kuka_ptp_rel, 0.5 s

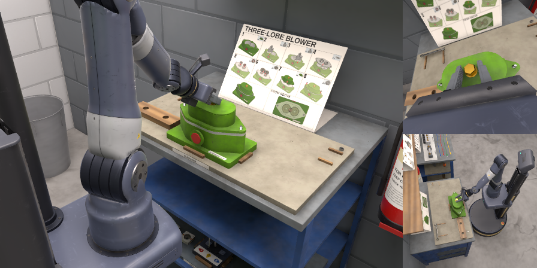R joints -25 12 122 -109 18 -57, 480 130 175, 80 7 -59, 8 -100 0, 36. Torso joints 526. Base. Camera -256 -579 685, 59 61 -53, 72 -70 0

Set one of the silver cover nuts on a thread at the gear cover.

PTP_REL {A1 2.41, A2 -3.01, A3 -3.51, A4 23.98, A5 -1.21, A6 -25.00}
GRIP(22.5)
